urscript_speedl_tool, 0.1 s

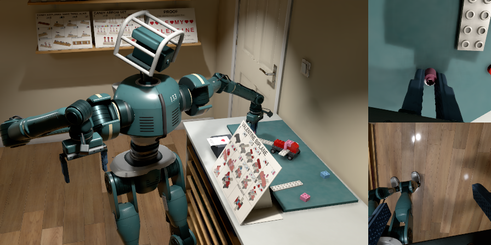R -295 720 1039, 0 100 0, -85 0 -52, 110. L 411 1102 2015, 0 100 -1, -65 -1 -76, 15. Base. Camera 1136, 1 46 89, 100 -1 0

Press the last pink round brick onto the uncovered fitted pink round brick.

speedl(in_tool([0.000, 0.000, 0.000, 0.00, 0.00, 0.00]), a=5) # right
rq_move(0) # right
speedl(in_tool([0.000, 0.000, 0.000, 0.00, 0.00, 0.00]), a=5) # left
rq_move(238) # left
set_base([0.000, 0.000, 0.00])
